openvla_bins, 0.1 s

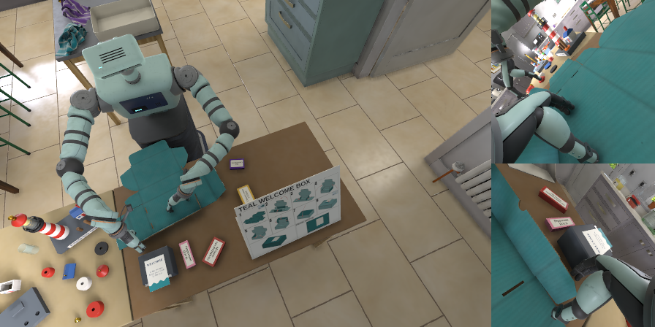R -440 317 1025, -9 32 94, 62 76 -20, 58, tips 13 4 105, 18 74 105, 4 74 105. L -302 187 1135, 3 47 88, 85 -48 22, 73, tips 13 4 105, 17 -83 106, 3 -80 105. Base. Camera 1878, -4 -45 -89

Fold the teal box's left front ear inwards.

127 128 132 128 128 128 182 128 128 128 128 128 128 128 128 128 128 128 128 128 128 128 253 128 128 128 128 128 128 128 127 128 128 128 128
